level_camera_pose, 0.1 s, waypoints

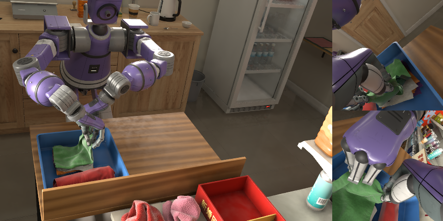R -150 800 1019, 3 100 -8, 92 0 38, 0, tips 15 36 126, 22 51 126, 4 51 127, -13 47 121. L -181 801 1100, 2 99 -10, 92 2 38, 0, tips 13 -36 125, 20 -49 125, 4 -50 126, -12 -47 122. Base. Camera 927, 8 52 85, 99 -16 0
R462700505503600492592500538000t500500500i500500500m500500500r500500500 L455700525502599490592502538000t500500500i500500500m500500500r500500500 B500500500

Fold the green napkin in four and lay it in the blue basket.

R462698505502600491592502538000t502522492i499491496m500493496 L455698525502599490592502538000t504481494i499511496m501504498 B500499500
